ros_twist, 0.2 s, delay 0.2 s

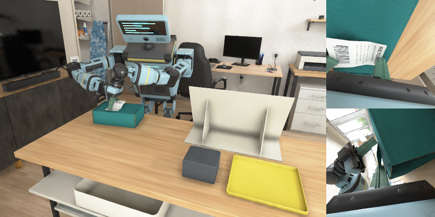R 545 -74 898, 67 74 -10, -13 -2 -99, 0. L 653 -65 895, 18 -27 -95, 98 7 17, 0. Base. Camera 1702 478 1350, -90 -21 -37, -23 97 1

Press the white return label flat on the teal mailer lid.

right_twist: {linear: {x: 0.000, y: 0.000, z: 0.000}, angular: {x: 0.00, y: 0.00, z: 0.00}}
right_gripper: {position: 0.000}
left_twist: {linear: {x: 0.001, y: 0.001, z: -0.002}, angular: {x: 0.00, y: 0.00, z: 0.00}}
left_gripper: {position: 0.000}
cmd_vel: {linear: {x: 0.000, y: 0.000}, angular: {z: 0.00}}
